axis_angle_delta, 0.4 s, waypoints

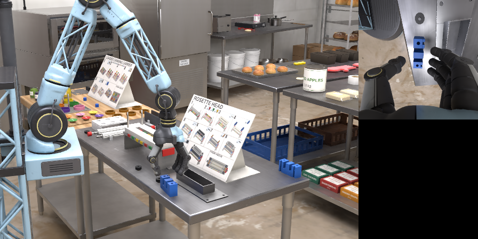R 492 -125 95, 0 0 -100, 99 12 0, 59, tips 0 -45 176, 30 38 178, 0 38 178, -30 38 178. Base. Camera 20 -1886 841, 27 92 -29, 96 -28 0

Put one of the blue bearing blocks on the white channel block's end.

position: 0.0 0.0 -1.3; rotation: -0.36 -0.74 -0.56 0.1; gripper: 5.3; thumb: 0.0 0.5 0.0; index: 0.0 -0.3 0.0; middle: 0.0 -0.1 0.0; ring: 0.0 -0.2 0.0
base: 0.0 0.0 0.0
